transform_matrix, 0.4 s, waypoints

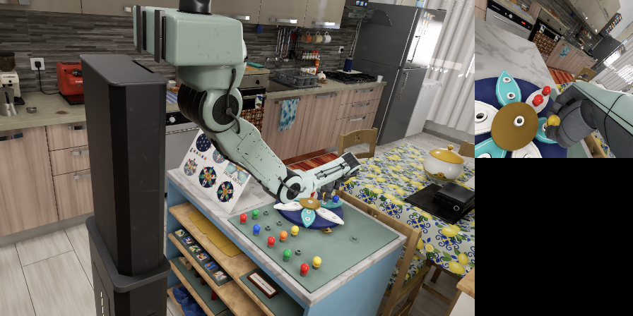R 786 146 76, 3 4 -100, 67 74 5, 12, tips 19 40 148, 31 71 150, 8 72 149, -13 51 68. Base. Camera -307 -632 812, 55 72 -43, 82 -56 11
matrix: -0.741 0.671 0.029 0.786 0.671 0.740 0.036 0.146 0.003 0.046 -0.999 0.076; gripper: 0.012; thumb: 0.019 0.040 0.148; index: 0.031 0.071 0.150; middle: 0.008 0.072 0.149; ring: -0.013 0.051 0.068
base: 0.000 0.000 0.000

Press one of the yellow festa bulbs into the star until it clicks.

matrix: -0.740 0.672 0.032 0.784 0.673 0.739 0.036 0.146 0.001 0.048 -0.999 0.073; gripper: 0.000; thumb: 0.022 0.057 0.143; index: 0.029 0.061 0.147; middle: 0.007 0.066 0.147
